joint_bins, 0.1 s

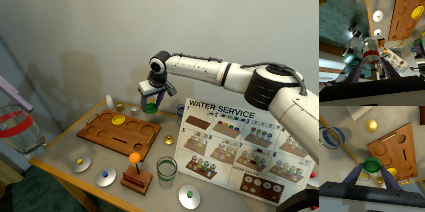R joints 91 19 -93 63 83 -70 -152, 668 -105 150, 34 11 -93, -30 95 0, 71. L joints 103 48 -82 67 133 -115 93, 443 247 352, -36 -52 -78, 82 -57 -1, 67. Torso joints 349. Base. Head -14 38. Camera 154 -21 551, 77 -19 -61, -24 -97 0

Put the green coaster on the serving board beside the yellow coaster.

122 116 128 115 126 133 127 122 128 128 128 128 128 128 128 113 128 128 128 128 128 128
